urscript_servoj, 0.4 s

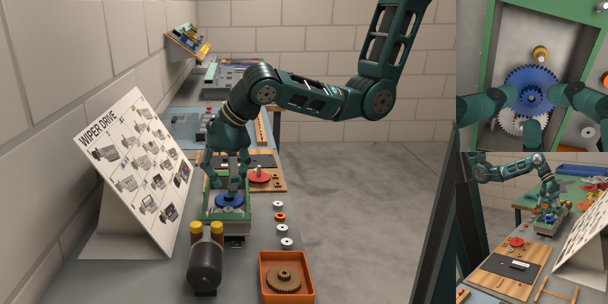R joints -42 7 102 -23 -76 -144, 399 232 953, 0 0 -100, -100 -10 0, 32, tips 0 -24 153, 21 12 152, -22 13 153. Torso joints 832. Base. Camera 124 873 1329, 36 -85 -39, -92 -39 -2
servoj([-0.7385, 0.1224, 1.7781, -0.4100, -1.3296, -2.5189])
rq_move(199)
set_thumb([0.000, -0.024, 0.153])
set_index([0.021, 0.012, 0.152])
set_middle([-0.022, 0.013, 0.153])
set_torso([0.832])
set_base([0.000, 0.000, 0.0000])

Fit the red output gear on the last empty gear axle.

servoj([-0.4970, -0.0153, 2.0096, -0.3095, -1.3685, -2.6950])
set_index([0.021, 0.012, 0.153])
set_middle([-0.022, 0.012, 0.153])
set_base([0.000, 0.000, -0.0001])
